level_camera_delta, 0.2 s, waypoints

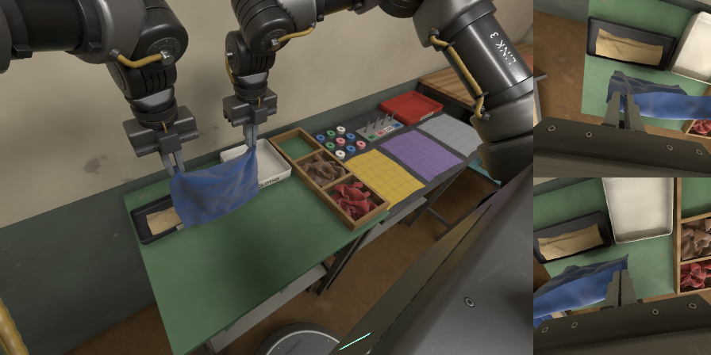R -22 376 466, 0 100 1, 84 0 54, 2. L -173 361 350, 0 100 1, 84 0 55, 9. Base. Camera 615, 3 74 67, 100 -5 0

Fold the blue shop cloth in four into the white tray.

R507520490504500502501 L508520490504500502495
